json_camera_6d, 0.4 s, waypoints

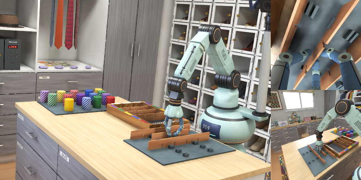R 180 218 1794, -10 97 20, 57 22 -79, 21, tips 0 -19 146, 16 9 146, -16 9 146. Base. Camera 601, 10 -97 -20
{"arm": {"position": [0.180, 0.218, 1.794], "rotation": [0.818, -0.039, 0.574, 0.567, 0.223, -0.793], "gripper": 0.021, "thumb": [0.000, -0.019, 0.146], "index": [0.016, 0.009, 0.146], "middle": [-0.016, 0.009, 0.146]}, "base": [0.000, 0.000, 0.000]}

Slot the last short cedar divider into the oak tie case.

{"arm": {"position": [0.180, 0.218, 1.794], "rotation": [0.818, -0.039, 0.574, 0.567, 0.223, -0.793], "gripper": 0.007, "thumb": [0.000, -0.012, 0.146], "index": [0.010, 0.006, 0.146], "middle": [-0.009, 0.005, 0.146]}, "base": [0.000, 0.000, 0.000]}
